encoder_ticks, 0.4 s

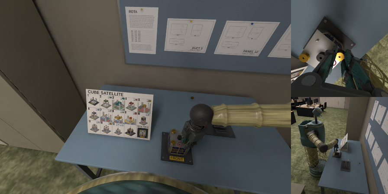R joints 102 43 66 136 85 73 149, 484 -93 138, -1 0 -100, -84 -54 0, 21. Torso joints 715. Base. Camera 129 24 749, 70 22 -68, 30 -95 0
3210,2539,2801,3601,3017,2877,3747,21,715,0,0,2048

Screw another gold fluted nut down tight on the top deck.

3223,2534,2787,3602,3017,2866,3293,36,715,0,0,2048
